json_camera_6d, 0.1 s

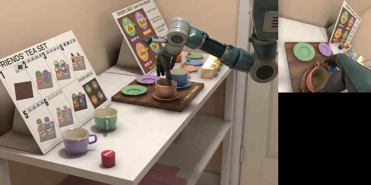R 92 -54 1661, 3 93 37, -25 -35 90, 94, tips 15 -8 124, 22 101 125, 4 102 125, -13 102 122, -28 101 104. Base. Camera 1433, -2 -93 -36
{"arm": {"position": [0.092, -0.054, 1.661], "rotation": [-0.967, 0.120, -0.226, -0.255, -0.349, 0.902], "gripper": 0.094, "thumb": [0.015, -0.008, 0.124], "index": [0.022, 0.101, 0.125], "middle": [0.004, 0.102, 0.125], "ring": [-0.013, 0.102, 0.122], "little": [-0.028, 0.101, 0.104]}, "base": [0.000, 0.000, 0.000]}

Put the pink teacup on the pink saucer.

{"arm": {"position": [0.092, -0.060, 1.662], "rotation": [-0.908, 0.178, -0.379, -0.418, -0.324, 0.849], "gripper": 0.094, "thumb": [0.015, -0.007, 0.124], "index": [0.021, 0.101, 0.125], "middle": [0.004, 0.101, 0.125], "ring": [-0.013, 0.102, 0.122], "little": [-0.028, 0.100, 0.105]}, "base": [0.000, 0.000, 0.000]}
